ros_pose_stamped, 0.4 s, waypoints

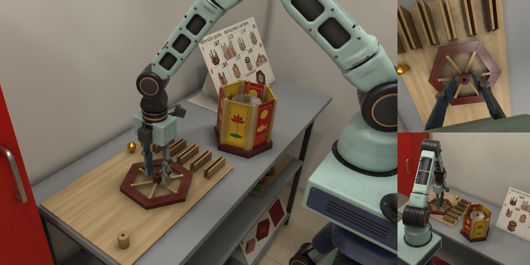R 489 205 868, 0 -1 -100, -100 -8 0, 46. Base. Camera -48 745 1501, 50 -67 -55, -79 -61 4
pose: {position: {x: 0.4890, y: 0.2051, z: 0.8675}, orientation: {x: 0.734, y: -0.679, z: 0.003, w: 0.002}}
gripper: {position: 0.0460}
base: {forward: 0.0000, left: 0.0000, turn_left: 0.000}

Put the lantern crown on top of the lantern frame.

pose: {position: {x: 0.4889, y: 0.2051, z: 0.8676}, orientation: {x: 0.734, y: -0.679, z: 0.003, w: 0.002}}
gripper: {position: 0.0200}
base: {forward: -0.0002, left: -0.0001, turn_left: 0.000}
